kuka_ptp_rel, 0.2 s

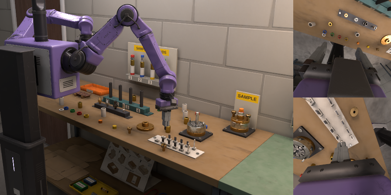R joints 156 30 -55 114 16 -33 -117, 254 -583 95, 0 0 -100, -85 53 0, 2. L joints 129 21 78 110 95 98 -127, 359 -4 307, 0 0 -100, 0 -100 0, 94. Torso joints 779. Base. Camera -957 -1215 646, 81 50 -30, 53 -85 2

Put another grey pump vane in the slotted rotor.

R: PTP_REL {A1 -4.94, A2 -2.08, A3 1.46, A4 -5.08, A5 6.89, A6 -5.24, A7 14.76}
R: GRIP(0.0)
L: PTP_REL {A1 0.03, A2 0.18, A3 0.02, A4 0.19, A5 0.00, A6 -0.03, A7 0.03}
